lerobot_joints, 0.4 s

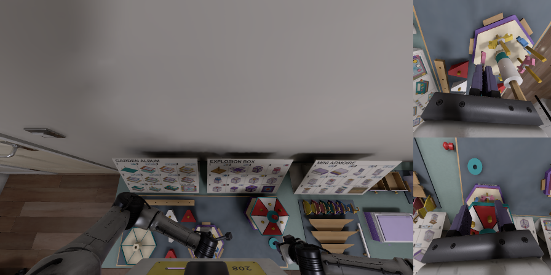R joints -2 74 -91 129 -4 -55 78, 22 -337 214, 0 0 -100, -25 97 0, 48. L joints 23 14 -117 106 14 -84 -155, 40 3 143, 0 0 -100, -100 0 0, 5. Torso joints 702. Base. Head 0 69. Camera 216 0 995, 36 0 -93, 0 -100 0
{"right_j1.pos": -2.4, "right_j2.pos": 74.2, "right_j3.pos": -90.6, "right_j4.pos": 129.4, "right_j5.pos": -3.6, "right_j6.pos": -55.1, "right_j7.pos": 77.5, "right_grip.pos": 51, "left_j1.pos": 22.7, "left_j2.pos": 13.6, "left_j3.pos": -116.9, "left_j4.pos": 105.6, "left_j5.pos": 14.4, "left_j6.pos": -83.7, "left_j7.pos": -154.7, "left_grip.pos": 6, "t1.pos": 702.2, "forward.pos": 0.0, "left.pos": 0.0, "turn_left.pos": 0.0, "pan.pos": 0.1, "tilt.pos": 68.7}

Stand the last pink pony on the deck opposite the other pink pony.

{"right_j1.pos": -2.4, "right_j2.pos": 74.2, "right_j3.pos": -90.6, "right_j4.pos": 129.4, "right_j5.pos": -3.6, "right_j6.pos": -55.1, "right_j7.pos": 77.5, "right_grip.pos": 51, "left_j1.pos": 22.2, "left_j2.pos": 13.2, "left_j3.pos": -117.2, "left_j4.pos": 102.5, "left_j5.pos": 14.1, "left_j6.pos": -81.0, "left_j7.pos": -155.0, "left_grip.pos": 0, "t1.pos": 702.2, "forward.pos": 0.0, "left.pos": -0.2, "turn_left.pos": 0.0, "pan.pos": 0.0, "tilt.pos": 68.7}
